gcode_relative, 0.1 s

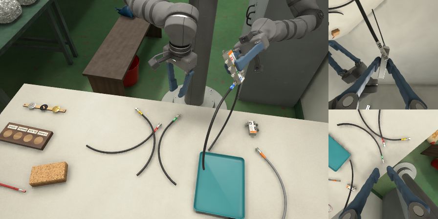R 671 -50 156, 3 -3 -100, -59 -81 0, 24. L 676 114 282, 90 -42 13, 25 73 63, 16. Camera 1228 13 753, -61 -13 -78, -16 99 -4

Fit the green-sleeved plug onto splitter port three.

T1 G91 G1 X0.5 Y1.9 Z-7.9 A-0.5 B-0.3 C0.0 S23.6
T2 G91 G1 X2.3 Y7.3 Z0.4 A0.2 B0.0 C0.6 S0.2
